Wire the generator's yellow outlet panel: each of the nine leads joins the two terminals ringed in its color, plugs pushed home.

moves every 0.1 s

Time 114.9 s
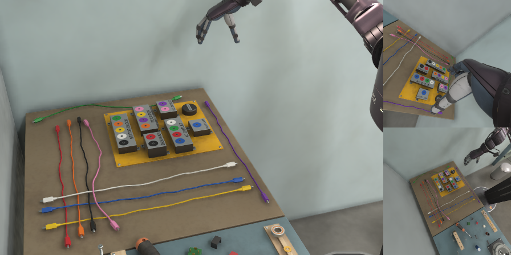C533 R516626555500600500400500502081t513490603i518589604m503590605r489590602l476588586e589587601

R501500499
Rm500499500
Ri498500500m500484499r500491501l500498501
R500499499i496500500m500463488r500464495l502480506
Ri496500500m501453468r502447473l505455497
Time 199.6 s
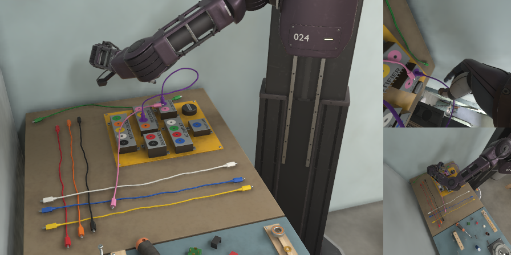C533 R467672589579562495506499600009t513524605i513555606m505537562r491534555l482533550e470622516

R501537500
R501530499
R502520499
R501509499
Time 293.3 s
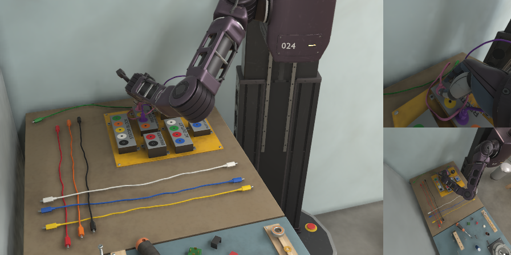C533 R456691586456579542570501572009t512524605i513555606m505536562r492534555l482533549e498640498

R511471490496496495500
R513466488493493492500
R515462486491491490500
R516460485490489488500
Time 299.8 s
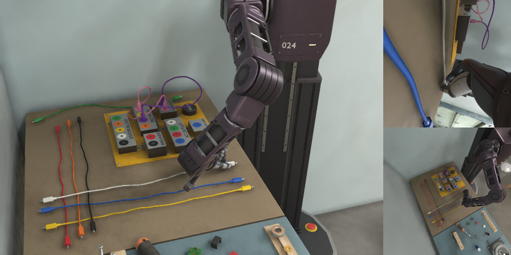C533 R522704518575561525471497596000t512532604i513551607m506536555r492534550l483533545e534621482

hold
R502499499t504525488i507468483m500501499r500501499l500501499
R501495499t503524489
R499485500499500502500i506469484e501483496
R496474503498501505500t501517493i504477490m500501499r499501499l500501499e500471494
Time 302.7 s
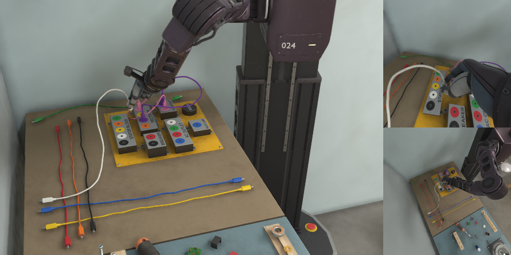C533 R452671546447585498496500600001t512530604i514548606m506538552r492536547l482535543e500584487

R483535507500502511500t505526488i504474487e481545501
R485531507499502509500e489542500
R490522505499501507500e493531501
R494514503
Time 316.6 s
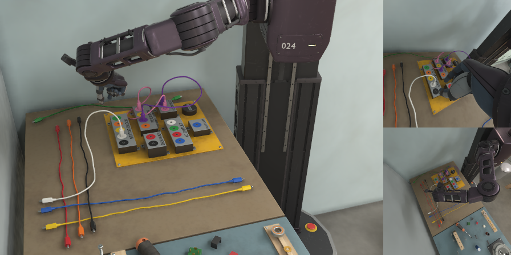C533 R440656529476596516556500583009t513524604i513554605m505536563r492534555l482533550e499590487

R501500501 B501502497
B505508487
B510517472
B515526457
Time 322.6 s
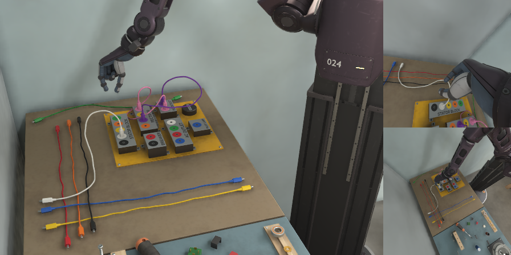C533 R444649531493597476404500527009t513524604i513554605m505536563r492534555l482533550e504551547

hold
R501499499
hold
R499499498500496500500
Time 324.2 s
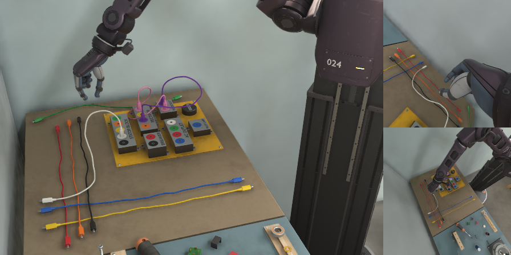C533 R433647518501600496409499458009t513524604i513554605m505536563r492534555l482533550e499558547

R490496483510483507500e496505478
R489496484510483507500e497506479
R490497484510483508500e497507480
R490497484509483508500e498507480
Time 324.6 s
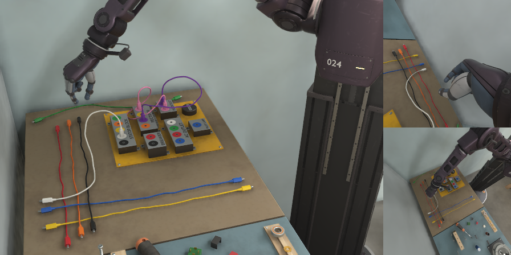C533 R428646511490599510423499436009t513524604i513554605m505536563r492534555l482533550e498560538

R491496483509482509500e499507479
R491496484508482509500e499507480
R491497484508483510500e499508482
R490497485507483510500e499508485
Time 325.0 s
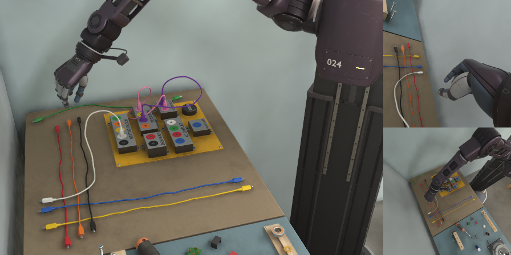C533 R423644505475595517440498420009t513524604i513554605m505536563r492534555l482533550e498562530

R490497485507483511500e498509486
R491496486506483511500e497509489
R491497486505483512500e498509490
R491497486504483512500e496511492
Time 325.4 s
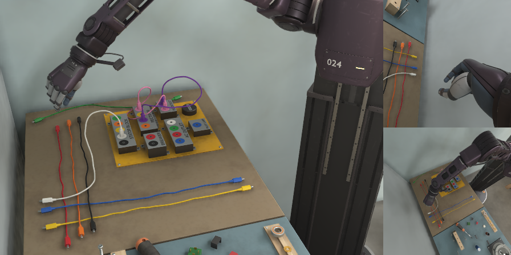C533 R418643499458589516460498408009t513524604i513554605m505536563r492534555l482533550e498565525

R490497486504482512500e497511493
R491497486504482512500e496512494
R491497486503483512500e496513494
R491497486502483512500e496515492
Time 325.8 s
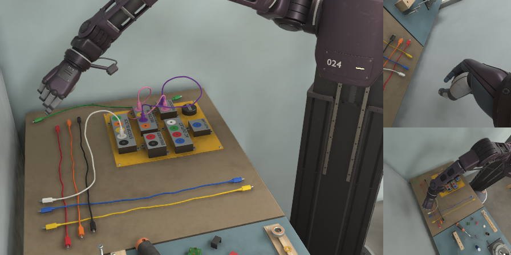C533 R414642494443582510479498402009t513524604i513554605m505536563r492534555l482533550e497569522

R490498487501483513500e495518490
R490498487500483513500e495521489
R490497487499483513500e495523490
R491497488499484512500e495524492
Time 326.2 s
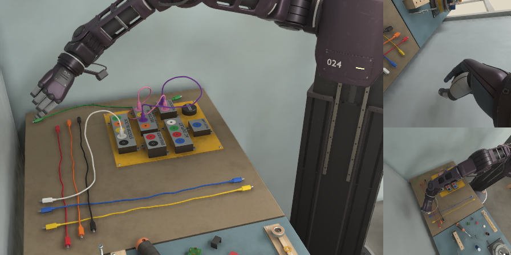C533 R409641488429570494506497400009t513524604i513554605m505536563r492534555l482533550e495576518

R492497489499485511500e494524496
R494498491499488509500e494522498
R496499495499492506500e496517500
R499499497499496503500e497511500
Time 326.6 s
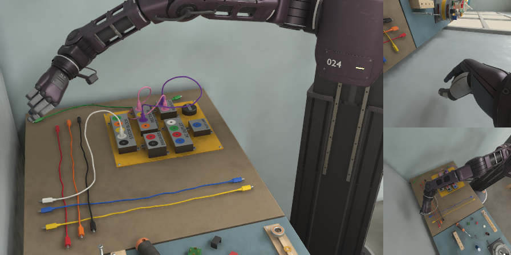C533 R406641484423562482520497402009t513524604i513554605m505536563r492534555l482533550e493584517

hold
hold
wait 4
R502498501
hold
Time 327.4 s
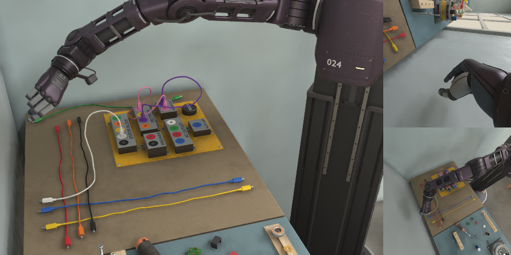C533 R406640484423562482521497402009t513524604i513554605m505536563r492534555l482533550e493585516

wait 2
R502500500
R502504500e499506501
R502510500e499512501
R502516501e499519501
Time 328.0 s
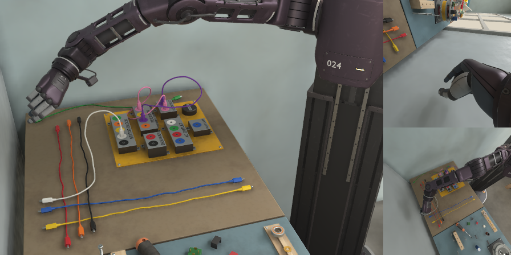C533 R406642484423562482521497402009t513524604i513554605m505536563r492534555l482533550e493586516

R502521501e500524501
R502525500e499528501
R501529500e498531500
R501527500e498529500
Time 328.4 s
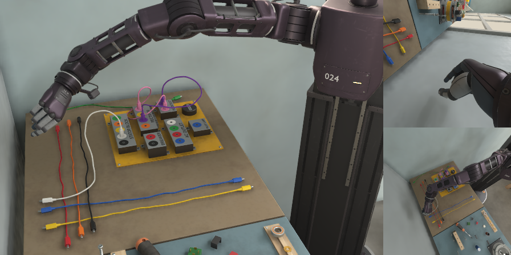C533 R406651484423562482521497402009t513524604i513554605m505536563r492534555l482533550e493596516

R502523501e499525501
R502522501e499525501
R502523501e499526501
R501523500e499526501
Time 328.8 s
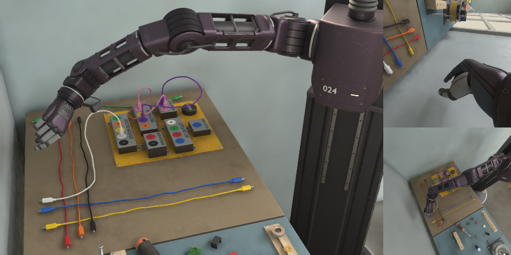C533 R406662484423562482521497402009t513524604i513554605m505536563r492534555l482533550e493605516

R501520500e499523501
R502519500e499522501
R502521500e500523501
R502521500e500524501
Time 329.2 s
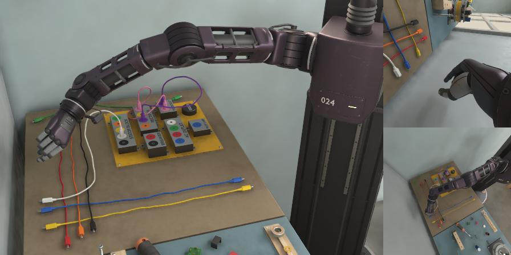C533 R406669484423562482521497402009t513524604i513554605m505536563r492534555l482533550e493614516

R501523501e499526501
R502523501e499526501
R502524500e499526501
R502522500e499526501
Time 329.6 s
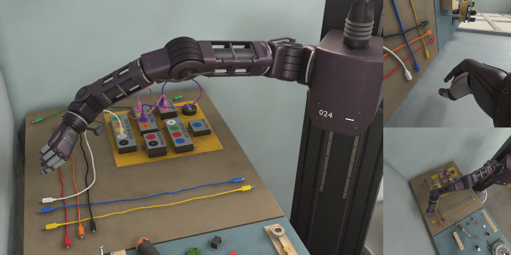C533 R406680484423562482521497402009t513524604i513554605m505536563r492534555l482533550e493623516

R501524500e499527501
R501523500e499526501
R501522500e499525501
R502518501e500522501
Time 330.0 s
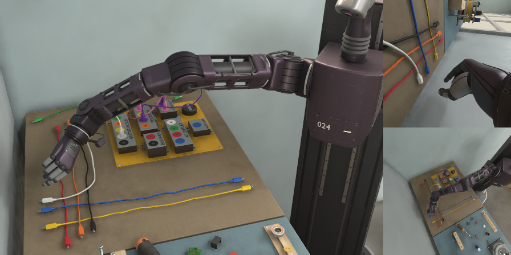C533 R406689484423562482521497402009t513524604i513554605m505536563r492534555l482533550e493633516

R502513501e500518501
R502508500
R501502500
hold
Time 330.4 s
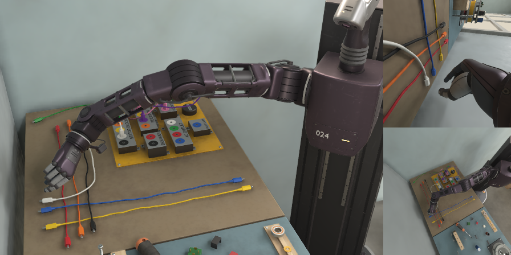C533 R406693484423562482521497402009t513524604i513554605m505536563r492534555l482533550e493637516

hold
hold
R502505500
R501511500500502500500e501510495
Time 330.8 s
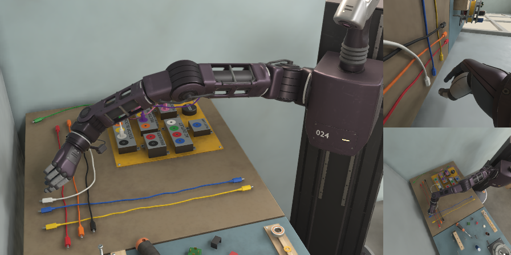C533 R406693484423562482521497402009t513524604i513554605m505536563r492534555l482533550e493637516

R501519501500504500500e500516491
R500524501501505500500e501520489
R501523501e500520492
R501518501e500517496
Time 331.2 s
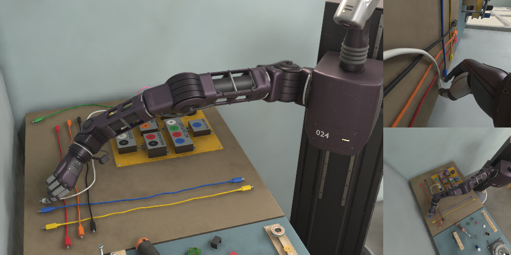C533 R405702484423562486516498401009t513524604i513554605m505536563r492534555l482533550e493644513

R501511500500501501500e501513496
R501506500e501509497
Re500506498
hold
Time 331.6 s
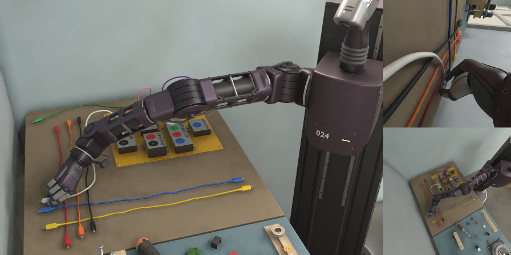C533 R405704484422561487515498401009t511524604i513554605m505536563r492534555l482533550e494647511

hold
Rt501505500i500495500
R501502501
Rt501505500i501494500
